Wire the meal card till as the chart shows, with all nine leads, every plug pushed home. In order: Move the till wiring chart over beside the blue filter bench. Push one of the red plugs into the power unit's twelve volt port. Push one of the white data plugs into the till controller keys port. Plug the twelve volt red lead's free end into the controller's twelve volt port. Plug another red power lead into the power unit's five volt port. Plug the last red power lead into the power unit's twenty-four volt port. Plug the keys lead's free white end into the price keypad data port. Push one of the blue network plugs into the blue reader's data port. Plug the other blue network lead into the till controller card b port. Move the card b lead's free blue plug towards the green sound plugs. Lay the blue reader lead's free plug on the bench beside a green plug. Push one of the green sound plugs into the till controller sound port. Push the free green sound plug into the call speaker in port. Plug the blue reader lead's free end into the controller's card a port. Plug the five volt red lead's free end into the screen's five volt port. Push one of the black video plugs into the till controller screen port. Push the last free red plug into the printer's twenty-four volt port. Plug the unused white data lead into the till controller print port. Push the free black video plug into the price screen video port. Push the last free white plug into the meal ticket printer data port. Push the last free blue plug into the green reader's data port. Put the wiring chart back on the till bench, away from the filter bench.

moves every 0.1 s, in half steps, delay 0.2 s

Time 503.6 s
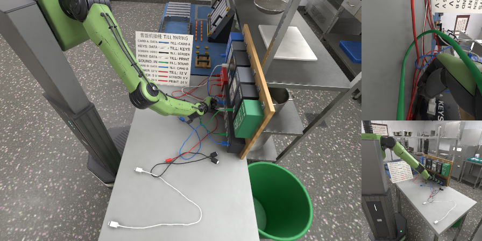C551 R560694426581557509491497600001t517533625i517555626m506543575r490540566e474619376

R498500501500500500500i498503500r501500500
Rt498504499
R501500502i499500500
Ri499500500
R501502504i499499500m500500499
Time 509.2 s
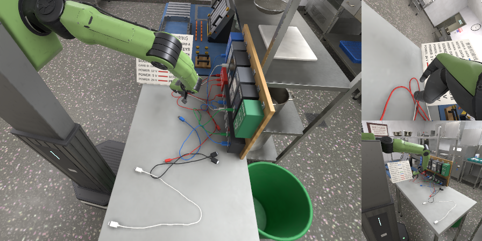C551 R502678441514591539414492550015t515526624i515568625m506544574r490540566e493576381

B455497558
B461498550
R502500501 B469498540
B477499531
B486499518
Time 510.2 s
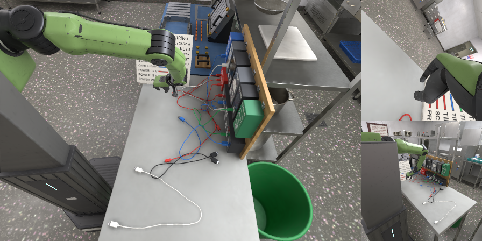C551 R482678446503591542403492525015t515526624i515568625m506544574r490540566e490576385

hold
hold
R525504499498506495500 B500500500
R552506499496514489500
R562508497495516488500
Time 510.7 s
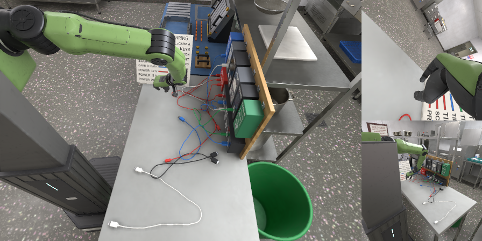C551 R482678446503591542403492524015t515526624i515568625m506544574r490540566e490576385

R561506499496518487500
R561506499496518487500
R561504499496520487500
R561504499494522486500
R560504501495524484500
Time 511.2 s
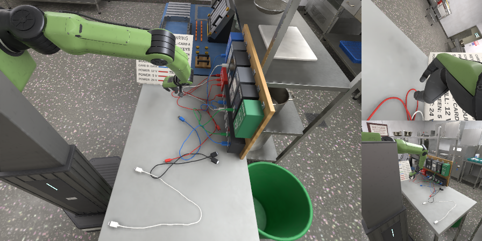C551 R500680445521591535409505540015t515526624i515568625m506544574r490540566e490577384

R560502501496526485500
R561500499498526486500
R559500498498528486500
R557498497496528485500
R553496497498528486500
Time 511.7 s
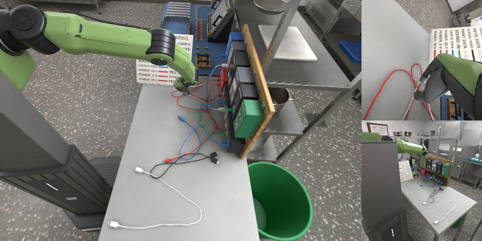C551 R518680445540588525422518560015t515526624i515568625m506544574r490540566e490577385

R551496497500530487500
R549496496500530487500
R547494495502530487500
R544494493502530487500
R540494491502530487500
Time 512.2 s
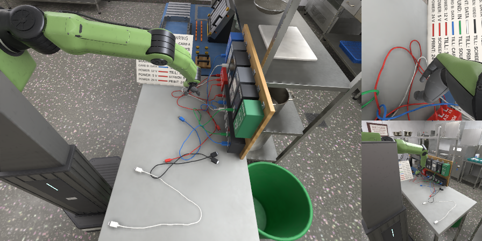C551 R533679443556582510445527579015t515526624i515568625m506544574r490540566e490577385

R538492492504530488500
R534492490505530489500
R533494488505530489500
R530492486505528489500
R529492483507528490500
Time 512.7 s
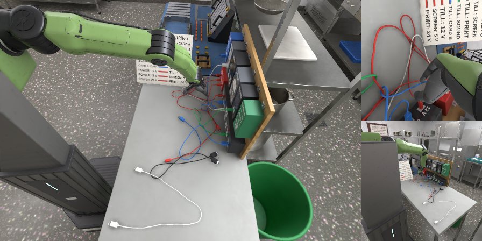C551 R544677440565576495473529592015t515526624i515568625m506544574r490540566e490577385

R525494481507530490500
R522496478508530488500
R520496474507530490500
R516496472509530491500
R515498470509530491500
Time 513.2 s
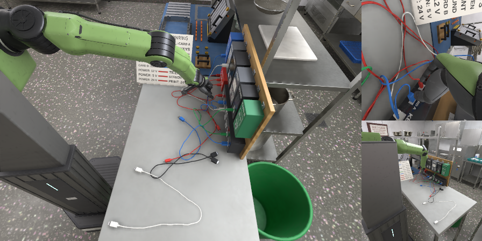C551 R551675434569570482502523597015t515526624i515568625m506544574r490540566e490578383

R512502463509530491500
R509502460511530492500
R505504453510530494500
R503506450510530494500
R497510447510530494500
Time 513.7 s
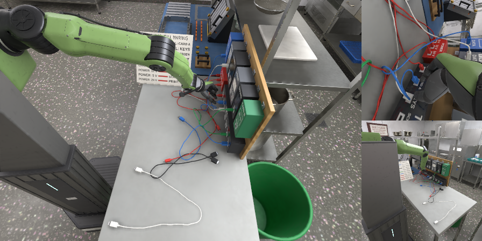C551 R555675424567568469531513594015t515526624i515568625m506544574r490540566e490579380

R496514442510528494500
R493516438509528496500
R491518437509526496500
R488520438508526497500
R484526438507524499500
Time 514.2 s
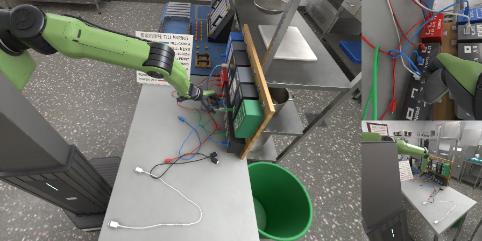C551 R554679408560568458556502583015t515526624i515568625m506544574r490540566e489583373

R481536448505520503500
R484540461506516505500
R491528478
hold
hold
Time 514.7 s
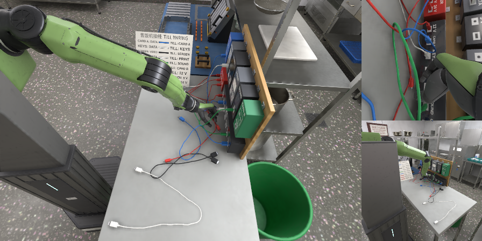C551 R550686394551571452570498571015t515526624i515568625m506544574r490540566e486590366

R499500502500500500500
R502500501t500503500i500497500
R510498507498504495500t500505499
R517498515495510488500t500503500
R516502517493514487500t500505499i500496499m500500499
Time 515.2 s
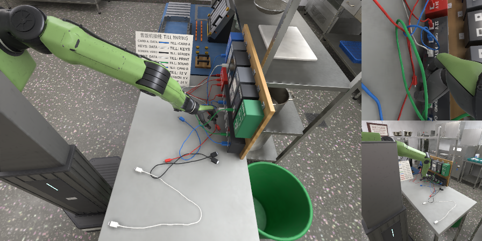C551 R550688394550571451571498570013t515527624i515566625m506544574r490540566e485593365

R513504518493514492500t500499500i499500500m500499500
R521510517495510497500i500501500
R528514516497506501500i500501501m500500501
R518510509499502502500
hold
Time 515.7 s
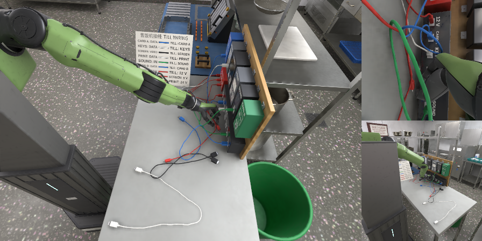C551 R555690398548565442578497562010t515529624i515565625m506543574r490540566e479606371

R500498500
hold
R500500500
R506508496500504500500
R512516495499506502500
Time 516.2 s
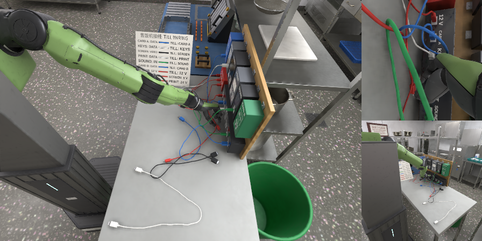C551 R557690399548565441579498562011t515528624i515565626m506543575r490540566e479607372

R509518496500504504500
R506516496
R504512496503500504500
R504510497t500503501i501494500
R501508498502500501500t500504501
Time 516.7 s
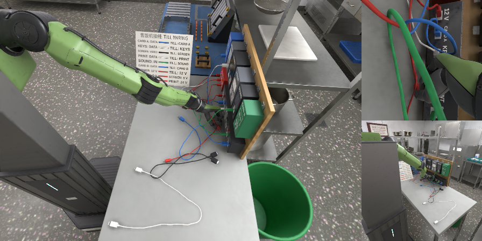C551 R559694398544567440581500559011t515528624i515565626m506543575r490540566e476612376

R500506500502500501500t500505500i501493499
Rt501507500i500493500
Rt501507499
Rt501503499i500496499
Rt502511497i502488496m500500499r500500499
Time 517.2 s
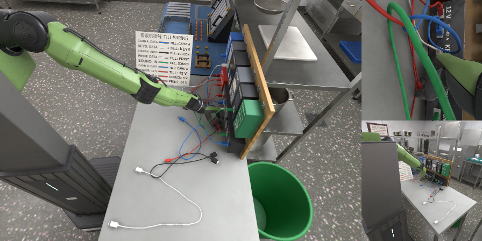C551 R559696398543568441580501559004t513532625i515559627m506543575r490540566e476613377

Rt503517495i503482494m500500497r500500497
Rt503521494i504479493
Ri504479492m500500497r500500497
R496504498t504526490i504473488m500500497r500500497
R491510500t506526490i501472487m500500497
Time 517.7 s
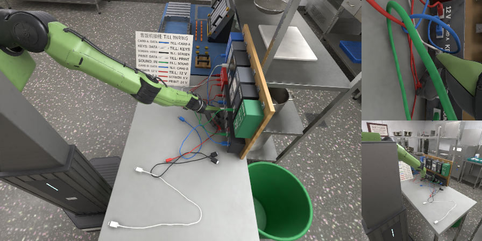C551 R560695397543568441581500559001t513535625i518557627m506544572r490540563e476612377

R491500500498500499500i499474487m500500497r500501497
R496480498494500495500t510525490m500500497r500501497
R498462499494500490500t510522492i503477490m500500497
R496454500493500487500t509515496i501485494m500500497r500501497
R497466501t509513497i501486495m500500497
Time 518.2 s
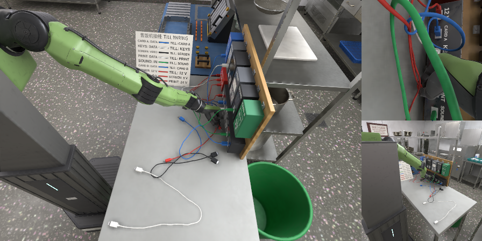C551 R559692397546565439580499559000t507536624i517555626m506544567r490541558e478609373

R499488502497500496500i502486495r500501498
R500498500t508515496m500501498r500501499
hold
hold
hold
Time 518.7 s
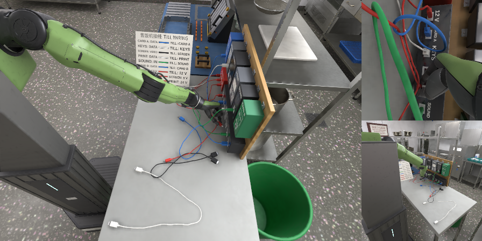C551 R558686397549561437580497560001t510533625i516555626m506544563r490543556e480606372

hold
hold
hold
R491486504499498497500
R481470511497498492500t505517495i502484494
R472448524496498485500
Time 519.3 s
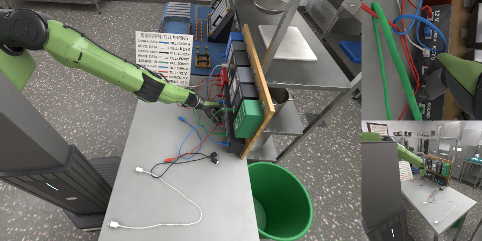C551 R558685398550560438580496560002t511533625i516555626m506545563r490543555e480604371

R468436533496498482500
R478456525496498487500t506519494i503483493
R494484508t506522493i504480492
Rt506519494i503483493
Rt506517495i503485495
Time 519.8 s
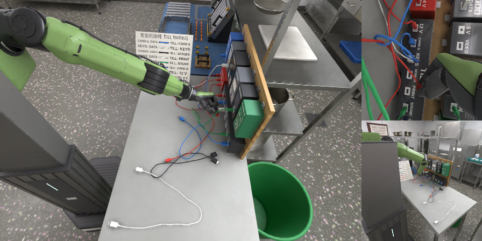C551 R552674403557553437578489562001t510534625i516555626m506545563r490543555e484596371

hold
R497500501
hold
hold
hold
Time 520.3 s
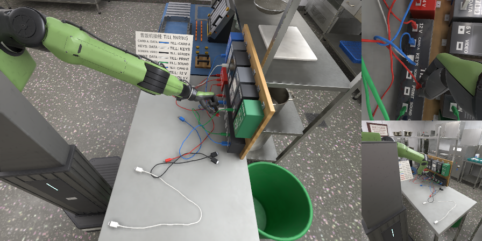C551 R552674403557553437578489562001t511534625i518555627m506545563r490543555e484596372

hold
hold
R496500503497500501500
R494498504496498500500
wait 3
R499498502
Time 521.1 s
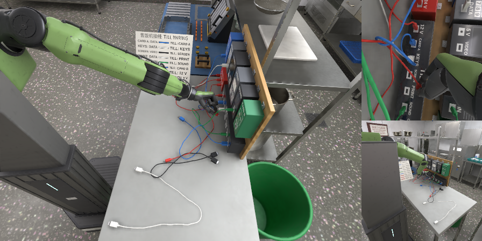C551 R552674404557552436578491562001t511534625i518555627m506545563r490543555e484596372

R499488502e500490500
R500474500e500474500
R498458499e502460501
R498446499e502450501
R498444499e502448501
R498448499e502452501
